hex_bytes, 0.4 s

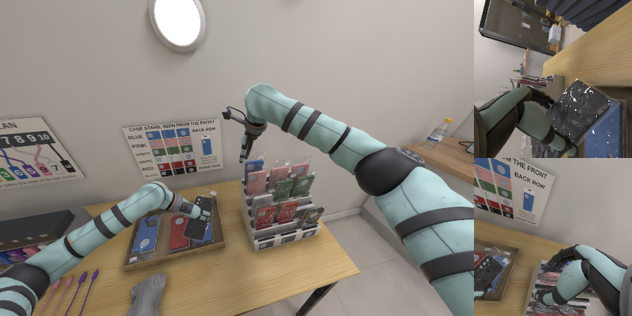R 19 300 436, -26 91 -31, 21 37 91, 46, tips 12 10 104, 21 68 105, 5 69 105. L -149 531 373, 11 89 44, -97 0 25, 76, tips 13 6 105, 18 -82 106, 3 -83 105. Base. Head 6 32. Camera 675, 0 57 82, 100 0 0

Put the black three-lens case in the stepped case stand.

9E9811AEE9C19339D76D18008008008008008008008008007FE78D66988A59AAB33D4800800800800800800800800800800800800800800
